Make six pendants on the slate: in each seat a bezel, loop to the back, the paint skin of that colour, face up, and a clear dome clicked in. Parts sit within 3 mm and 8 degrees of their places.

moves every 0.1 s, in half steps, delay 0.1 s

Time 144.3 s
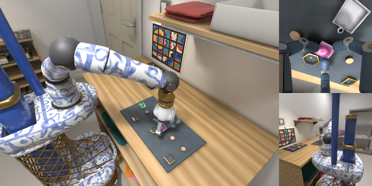C539 R521636354500600500555500416030t500478631i521511632m478511632e446544350

hold
R499482502
R498464506
R489454528
R480460557
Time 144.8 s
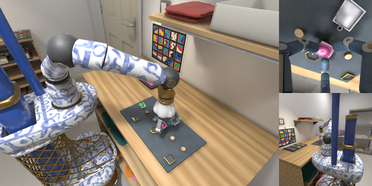C539 R521631355500600500555500416030t500478632i521511632m478511632e445542351

R471472587
R466486607
R465494619
R468498623
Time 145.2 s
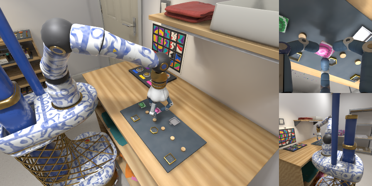C539 R514626377501600499555499416030t500478632i521511632m478511632e441532359

R472500624
R477500626
R484500625
R491500625
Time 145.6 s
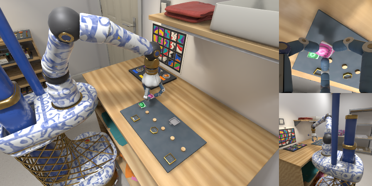C539 R510626400500600499555499416030t500478632i521511632m478511632e443528367

R499500626i495499498
R507500627
R520500621
R529498614
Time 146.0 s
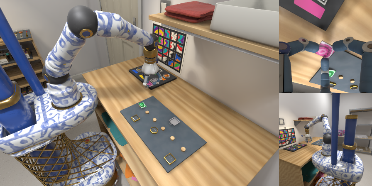C539 R511626430500600499555499416030t500478632i521511632m478511632e455531382

R536498597
R535502577
R526508549
R518512526
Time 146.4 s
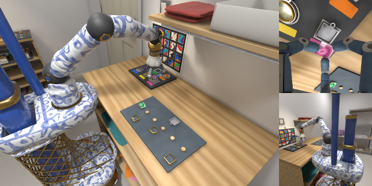C539 R518626446500600499555500416030t500478632i521511632m478511632e462537392

R509508510
hold
hold
hold
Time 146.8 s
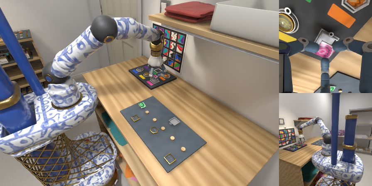C539 R520628448500600499555499416030t500478632i521511632m478511632e464539394

R502514501502500501500
R502528501502498501500
R503528499i495500498
R500518500
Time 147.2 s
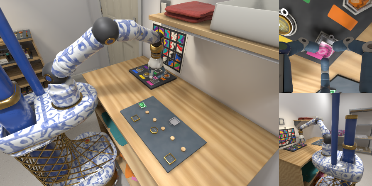C539 R520632448500600500556500417030t500478632i521511632m478511632e465541394

R500510500
R500508500
hold
hold
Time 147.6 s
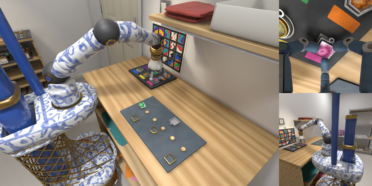C539 R520634448500600500556500417030t500478632i521511632m478511632e466542394

hold
Rt500501500i498500499m503499499
Rt500500501i499500500m501500500
Rt500499500i501501500m499501500
Rt500498500i502501500m498501500
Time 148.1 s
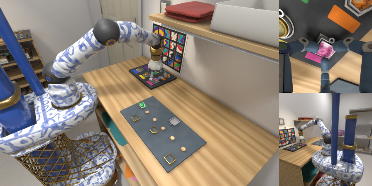C539 R520634448500600500556500417030t500478632i521511632m478511633e466542394

Rt500497500i503501500m497502500
Rt500496500i503502500m497502500
Rt500494500i503502500m496503500
Ri502502500
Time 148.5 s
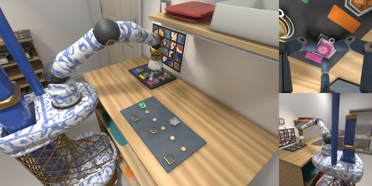C539 R520634448500600500556500417039t500474632i524513633m475514632e466542394

hold
Ri501501500m500501500
Rm501500500
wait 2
R498480499t500498501i501501500m499500500
R492464499
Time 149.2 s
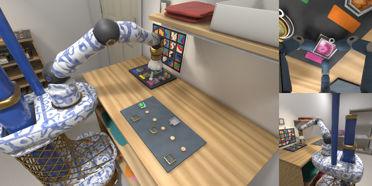C539 R520634448500600500556500417043t500471632i526515633m474515632e466542394

R464460495
R430470488
R401482473
R385492458
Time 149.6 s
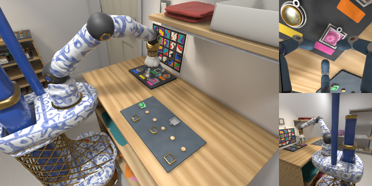C539 R513627447500600500556500417046t500469633i527515633m473515633e460535391

R387498437
R398500418
R421502399
R442502384
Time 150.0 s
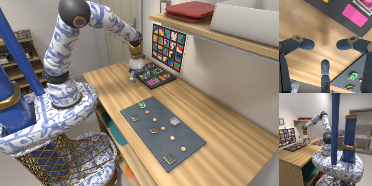C539 R488626432501600500556500417046t500469633i527515633m473515633e438519380

R467500374
R486500368
R504500367
R515500366
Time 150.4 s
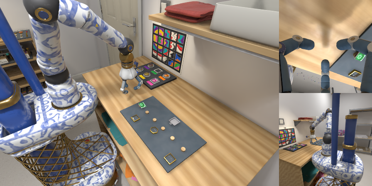C539 R481626410501600501556501417046t500469633i527515633m473515633e426516372

R526500371
R533500375498502499500
R534500393
R531502413
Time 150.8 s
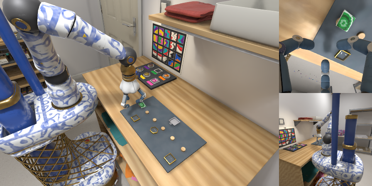C539 R486626380500600501555501416046t500469633i527515633m473515633e420521358

R521514446
R510524474
R505518491
hold
